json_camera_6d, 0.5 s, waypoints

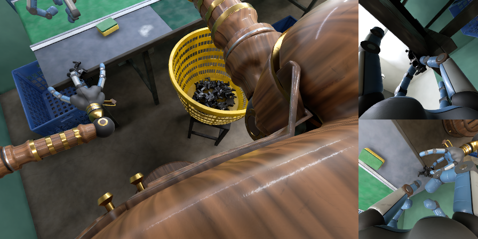R -389 -362 607, -7 47 88, -71 59 -37, 15, tips 0 0 179, 34 0 132, 0 34 132, -34 0 132. L -448 -184 755, -55 -76 34, 0 41 91, 18, tips 0 19 177, 116 0 177, 0 -18 178, -116 0 177. Camera 1379, 0 -41 -91
{"right": {"position": [-0.389, -0.362, 0.607], "rotation": [0.697, 0.651, -0.300, -0.714, 0.592, -0.373], "gripper": 0.015, "thumb": [0.000, 0.000, 0.179], "index": [0.034, 0.000, 0.132], "middle": [0.000, 0.034, 0.132], "ring": [-0.034, 0.000, 0.132]}, "left": {"position": [-0.448, -0.184, 0.755], "rotation": [0.833, -0.503, 0.230, -0.004, 0.410, 0.912], "gripper": 0.018, "thumb": [0.000, 0.019, 0.177], "index": [0.116, 0.000, 0.177], "middle": [0.000, -0.018, 0.178], "ring": [-0.116, 0.000, 0.177]}}

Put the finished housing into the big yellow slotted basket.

{"right": {"position": [-0.379, -0.382, 0.578], "rotation": [0.619, 0.717, -0.319, -0.785, 0.566, -0.253], "gripper": 0.016, "thumb": [0.000, 0.000, 0.179], "index": [0.034, 0.000, 0.132], "middle": [0.000, 0.034, 0.132], "ring": [-0.034, 0.000, 0.132]}, "left": {"position": [-0.449, -0.183, 0.756], "rotation": [0.831, -0.506, 0.232, -0.005, 0.410, 0.912], "gripper": 0.004, "thumb": [0.000, -0.002, 0.164], "index": [0.116, 0.000, 0.177], "middle": [0.000, 0.016, 0.154], "ring": [-0.115, 0.000, 0.177]}}
